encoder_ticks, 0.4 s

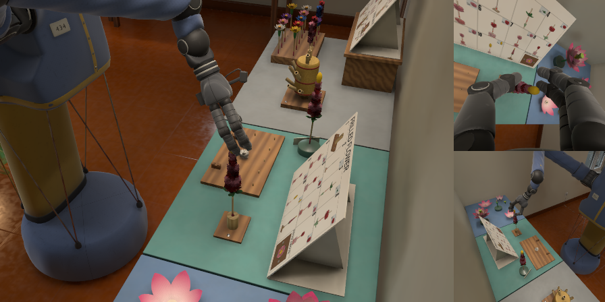R joints 127 36 -125 114 -71 -16 -130, 858 -274 291, 58 -23 -78, 24 -87 43, 28, tips 0 -26 177, 15 24 178, -15 25 179. Torso joints 569. Camera 1182 -1127 981, -31 72 -62, 92 40 1
3494,2459,626,3340,1241,1863,572,28,0,-26,177,15,24,178,-15,25,179,569

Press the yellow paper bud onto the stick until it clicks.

3513,2494,638,3351,1248,1877,584,17,0,-18,174,15,17,176,-15,17,177,569
